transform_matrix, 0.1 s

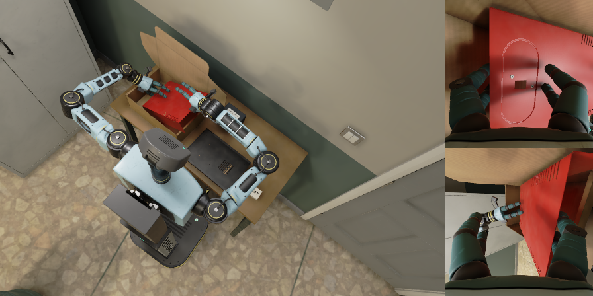R 448 173 264, 23 76 -61, -1 -63 -78, 112, tips 19 -66 131, 19 65 131, -19 66 131, -19 -66 131. L 461 354 105, 31 -73 -61, -2 -64 77, 80, tips 19 48 131, 19 -48 131, -19 -48 131, -19 49 131. Base. Camera -156 -278 1486, 37 14 -92, 56 -82 10
right matrix: 0.974 -0.006 0.225 0.448 -0.179 -0.628 0.757 0.173 0.137 -0.778 -0.613 0.264; gripper: 0.112; thumb: 0.019 -0.066 0.131; index: 0.019 0.065 0.131; middle: -0.019 0.066 0.131; ring: -0.019 -0.066 0.131
left matrix: 0.950 -0.017 0.311 0.461 0.228 -0.643 -0.731 0.354 0.213 0.766 -0.607 0.105; gripper: 0.080; thumb: 0.019 0.048 0.131; index: 0.019 -0.048 0.131; middle: -0.019 -0.048 0.131; ring: -0.019 0.049 0.131
base: 0.000 0.000 0.000

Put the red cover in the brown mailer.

right matrix: 0.973 -0.003 0.231 0.448 -0.182 -0.625 0.759 0.176 0.142 -0.781 -0.608 0.249; index: 0.019 0.064 0.132; middle: -0.019 0.063 0.132
left matrix: 0.950 -0.015 0.313 0.461 0.231 -0.643 -0.731 0.354 0.212 0.766 -0.607 0.088; gripper: 0.078; thumb: 0.019 0.049 0.131; index: 0.019 -0.045 0.132; middle: -0.019 -0.043 0.132; ring: -0.019 0.048 0.131
